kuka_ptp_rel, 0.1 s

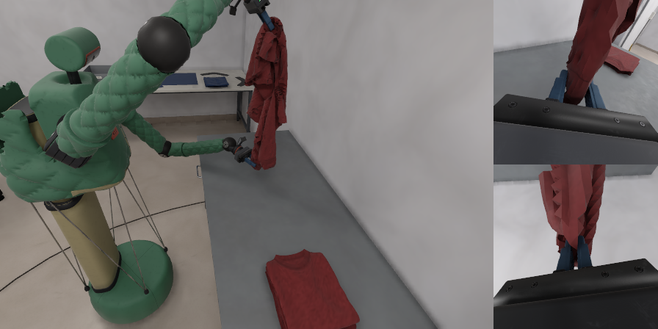R joints 136 24 -97 84 95 -85 48, 821 -22 1688, 65 0 -76, -15 98 -13, 8. L joints 23 22 -29 105 58 -37 156, 830 19 995, 62 -76 -20, -77 -63 0, 30. Torso joints 784. Base. Camera 488 -1086 1814, 20 79 -58, 98 -21 5

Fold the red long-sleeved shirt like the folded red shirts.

R: GRIP(5.0)
L: PTP_REL {A1 0.04, A2 -0.02, A3 0.02, A4 -0.03, A5 0.03, A6 -0.05, A7 0.05}
L: GRIP(19.7)
